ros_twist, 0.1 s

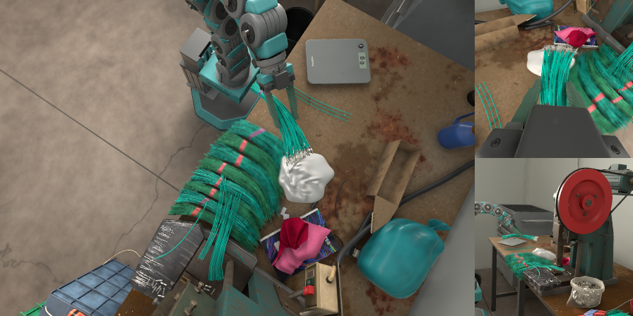R 401 -260 911, 65 -40 -65, -52 -85 0, 44. Camera 401 -498 1505, -9 13 -99, 84 55 0

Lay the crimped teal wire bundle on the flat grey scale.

twist: {linear: {x: 0.022, y: 0.212, z: -0.021}, angular: {x: 0.02, y: 0.02, z: 0.81}}
gripper: {position: 0.035}
